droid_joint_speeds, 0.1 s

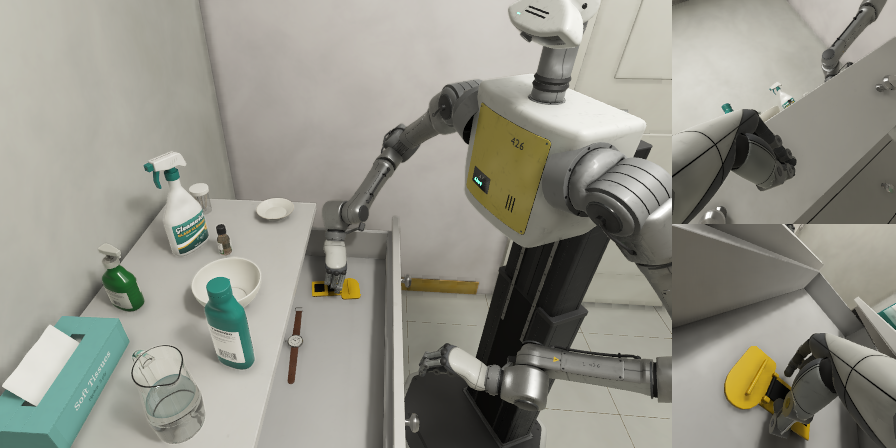R joints -3 54 -37 115 59 -42 -45, 406 -290 23, 13 -4 -99, 27 96 0, 22, tips 15 24 122, 17 77 124, 7 47 80, -11 43 71. L joints -27 37 -48 115 22 14 -17, 298 103 69, 51 -49 -71, -51 49 -71, 0, tips 17 -42 134, 25 -52 135, 7 -54 135, -11 -56 131. Torso joints 906. Camera 706 653 984, -25 -77 -59, -95 32 -2

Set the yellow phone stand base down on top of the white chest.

[0.02, -0.02, -0.03, -0.08, 0.03, 0.03, -0.06, 0.76, 0.000, 0.000, 0.000, 0.000, 0.000, 0.000, 0.000, 0.000, 0.000, 0.000, 0.000, 0.000, 0.00, 0.00, 0.00, 0.00, 0.00, 0.00, 0.00, 1.00, 0.000, 0.000, 0.000, 0.000, 0.000, 0.000, 0.000, 0.000, 0.000, 0.000, 0.000, 0.000, 0.000]
